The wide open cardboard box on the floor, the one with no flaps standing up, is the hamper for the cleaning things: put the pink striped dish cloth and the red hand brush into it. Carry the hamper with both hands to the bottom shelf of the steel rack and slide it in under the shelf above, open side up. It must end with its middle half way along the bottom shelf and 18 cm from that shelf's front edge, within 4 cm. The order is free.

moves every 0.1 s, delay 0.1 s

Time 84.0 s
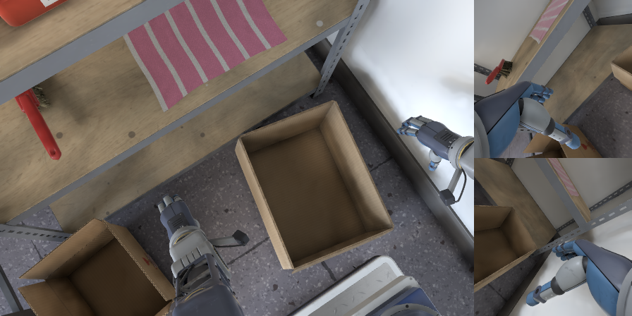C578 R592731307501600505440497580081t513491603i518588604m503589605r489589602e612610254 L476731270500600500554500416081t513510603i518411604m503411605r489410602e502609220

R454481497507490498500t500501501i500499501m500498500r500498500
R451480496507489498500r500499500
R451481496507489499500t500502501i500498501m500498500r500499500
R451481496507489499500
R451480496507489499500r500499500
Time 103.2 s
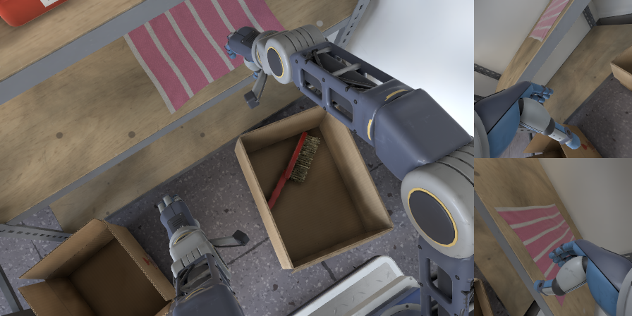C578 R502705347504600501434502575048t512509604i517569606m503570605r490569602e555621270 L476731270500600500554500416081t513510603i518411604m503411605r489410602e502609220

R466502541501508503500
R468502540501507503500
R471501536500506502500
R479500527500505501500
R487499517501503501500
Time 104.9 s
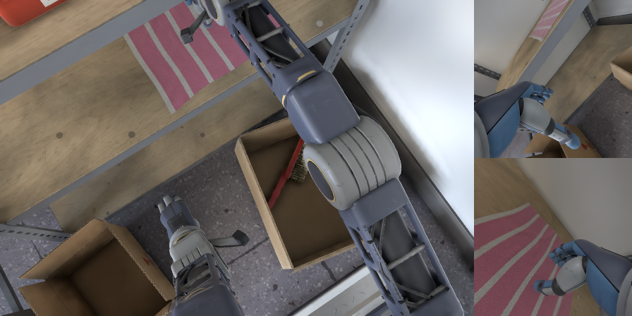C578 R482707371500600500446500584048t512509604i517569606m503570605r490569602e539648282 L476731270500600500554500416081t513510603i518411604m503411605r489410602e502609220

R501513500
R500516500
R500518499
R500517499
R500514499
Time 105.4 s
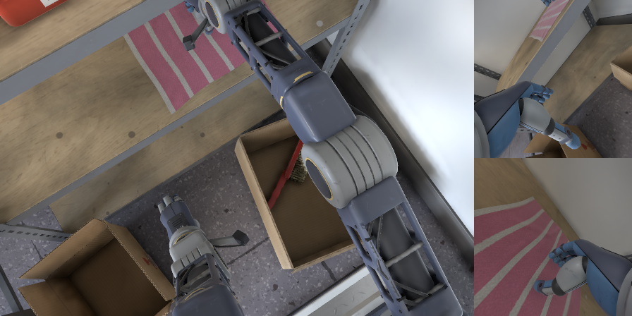C578 R482716371500600500446500584048t512509604i517569606m503570605r490569602e539651283 L476731270500600500554500416081t513510603i518411604m503411605r489410602e502609220

R500510500
R500505500
R501502499
hold
Rt500506500i500495499m500495500r500495500
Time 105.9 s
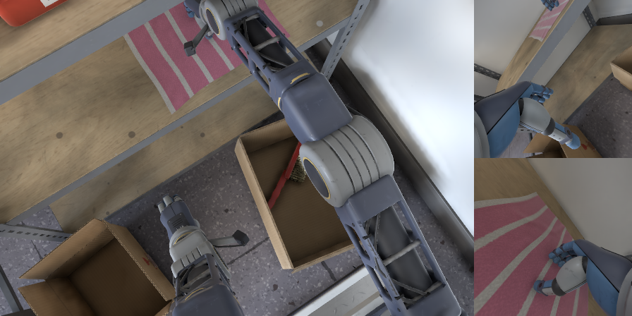C578 R482719372500600501446499584048t512509604i517569606m503569605r490569602e539652283 L476731270500600500554500416081t513510603i518411604m503411605r489410602e502609220

hold
Ri500495500r500495500
Rt500505500i500495500m500495500r500495500
Rr500495500
Rt500504500i500495500m500495500r500495500
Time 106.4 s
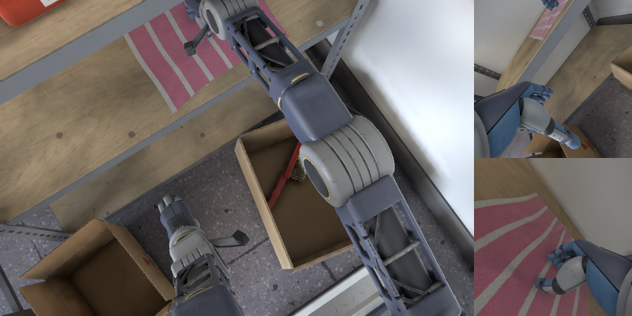C578 R482719372500600500446499584037t512514604i517563605m503563605r490563602e539652283 L476731270500600500554500416081t513510603i518411604m503411605r489410602e502609220

Rt500504500i500496500m500496500r500495500
Rt500504500i500496500m500496500r500495500
Rt500504500i500496500m500496500r500495500
Rt500504500i500496500m500496500r500495500
Rt500505500i500496500m500496500r500495500
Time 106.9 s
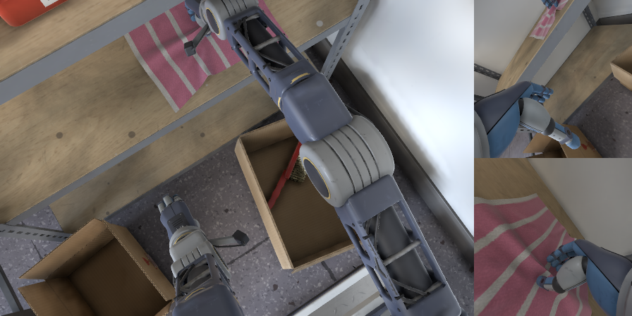C578 R482719372500600500446500584027t512518604i517557605m503557605r490555602e539652283 L476731270500600500554500416081t513510603i518411604m503411605r489410602e502609220

Rt500502500i500496500m500496500r500495500
Rt500499500i500496500m500496500r500495500
Ri500496500m500495500r500495500
Ri500496500m500495500r500495500
Ri500496500m500495500r500495500
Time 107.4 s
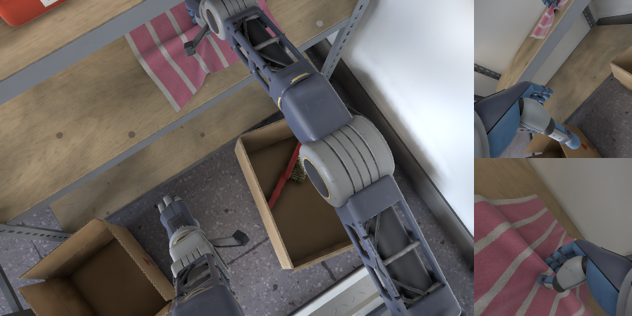C578 R482719372500600500446500584020t512519604i517551605m503551605r490548602e539652283 L476731270500600500554500416081t513510603i518411604m503411605r489410602e502609220

Ri500496500m500495500r500495500
Ri500496500m500495500r500495500
Ri500496500m500495500r500495500
Ri500496500m500495500r500495500
Ri500496500m500495500
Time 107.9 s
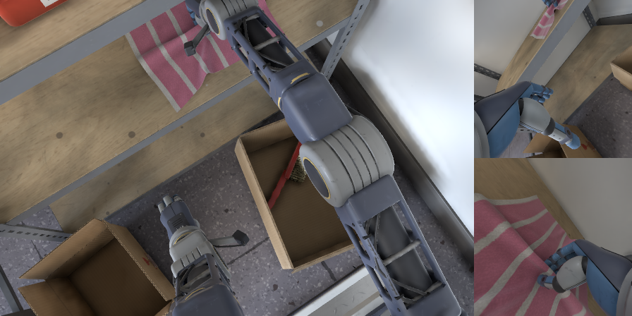C578 R482719372500600500446499584013t512519604i517545605m503544605r489541602e539652283 L476731270500600500554500416081t513510603i518411604m503411605r489410602e502609220

Ri500496500m500495500
Ri500496499m500496500
Ri500496499
Rt502518496i500493497m501497498
Rt504532489i499486493m501494496
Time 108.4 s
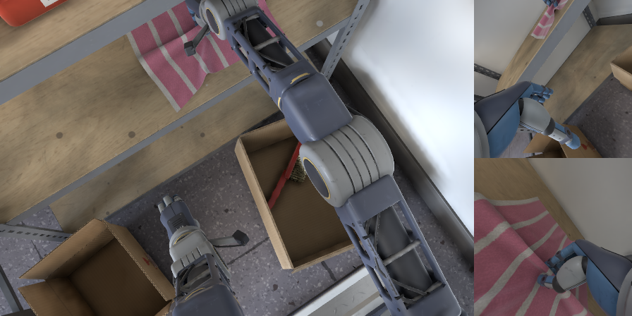C578 R482719372500600500446500584006t512519604i517539604m503537605r490538602e539652283 L476731270500600500554500416081t513510603i518411604m503411605r489410602e502609220

Rt505541480i498481489m501491494
Rt505536481m501490494
Rt505536480i498480488m501489494
Rt505536480
Rt505537480i497479487
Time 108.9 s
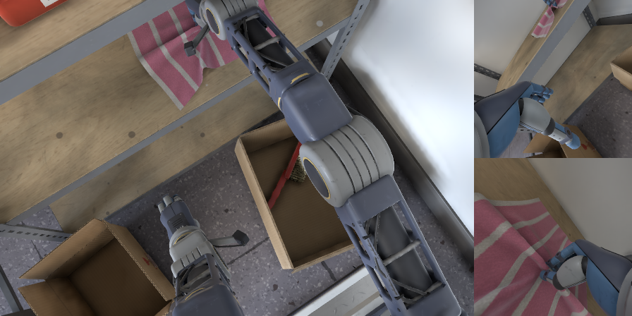C578 R482719372500600500446500584000t513527604i517538604m504537605r490538602e539652283 L476731270500600500554500416081t513510603i518411604m503411605r489410602e502609220

hold
Rt505537479
Rt505537479
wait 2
R502495497
R503486495
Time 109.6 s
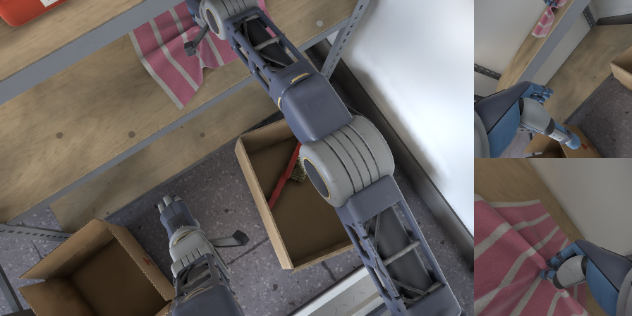C578 R482719371500600500446500584000t513528604i518538604m504537605r490538602e539651283 L476731270500600500554500416081t513510603i518411604m503411605r489410602e502609220

R505470492
R508459488500501500500
R514457479500504500500
R519461470500506500500
R524470462500508500500
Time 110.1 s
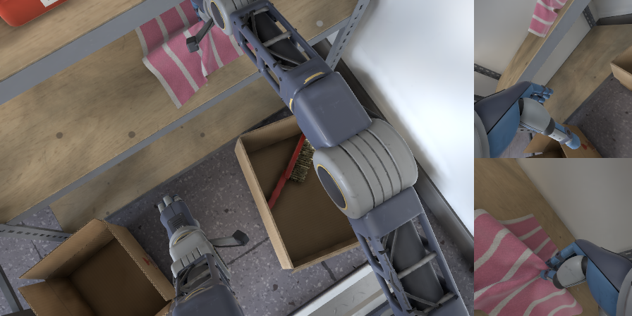C578 R487702364500600500450500586000t513528604i518539604m504537605r490538602e543631273 L476731270500600500554500416081t513510603i518411604m503411605r489410602e502609220

R527480457500510500500
R529485455500512499500
R529488455499512499500
R528490457499511500500
R526490461500510500500
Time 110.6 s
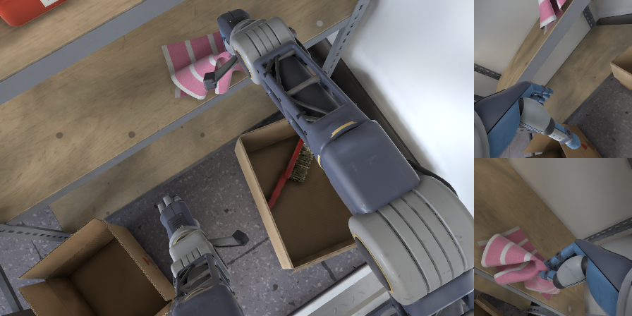C578 R502692340500600500468500595000t512529604i518539604m504537605r490538602e546609248 L476731270500600500554500416081t513510603i518411604m503411605r489410602e502609220

R519492471500508499500
R511495482499505499500
R505498491t506537479
hold
hold
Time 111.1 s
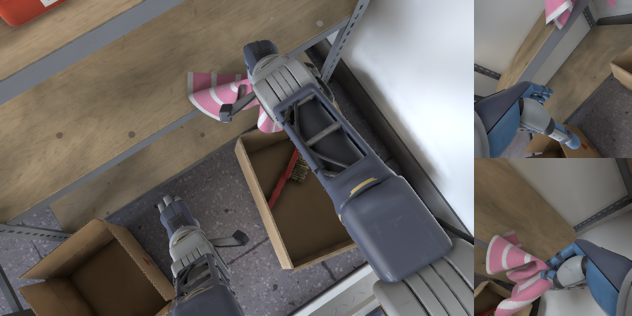C578 R509690329500600500478500597000t512529604i518539604m504537605r490538602e548605239 L476731270500600500554500416081t513510603i518411604m503411605r489410602e502609220

hold
R501499500i496478486
hold
hold
hold
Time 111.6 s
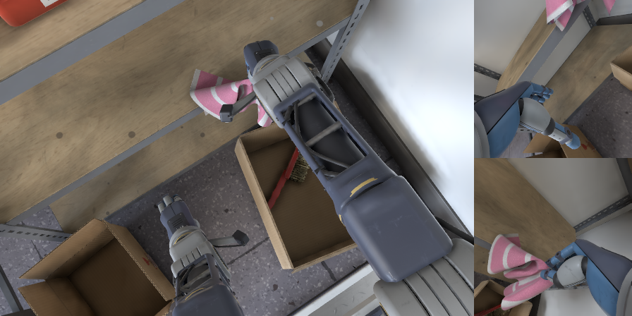C578 R509690329500600500477500597000t512529604i518539604m504538605r490538602e548605239 L476731270500600500554500416081t513510603i518411604m503411605r489410602e502609220

R500499499
hold
hold
hold
hold
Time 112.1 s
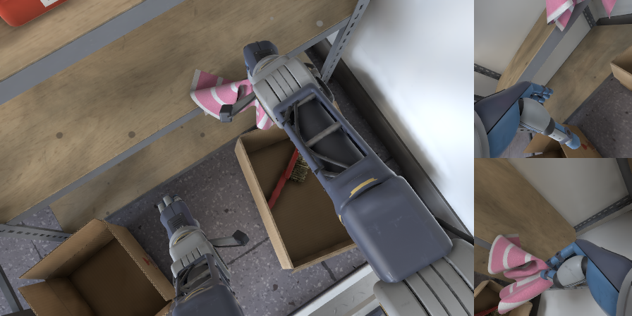C578 R509690329500600500477500597000t512529604i518539604m504538605r490538602e548605239 L476731270500600500554500416081t513510603i518411604m503411605r489410602e502609220

hold
hold
hold
hold
hold
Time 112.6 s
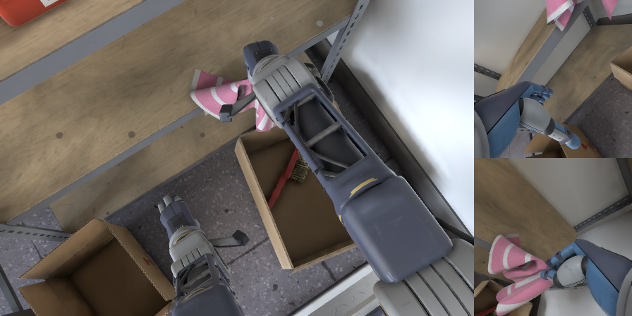C578 R509690329500600500477500597000t512529604i518539604m504538605r490538602e548605239 L476731270500600500554500416081t513510603i518411604m503411605r489410602e502609220

hold
hold
hold
hold
hold
